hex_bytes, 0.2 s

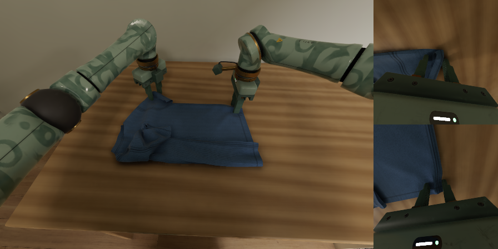R 174 386 409, -1 100 -1, 1 1 100, 30. L -122 384 477, 1 100 5, 61 -5 79, 36. Base. Head 3 50. Camera 1200, 0 77 64, 100 0 0

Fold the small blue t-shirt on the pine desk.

8068038048017F5802B9B800800800800800800ABA800800800800800
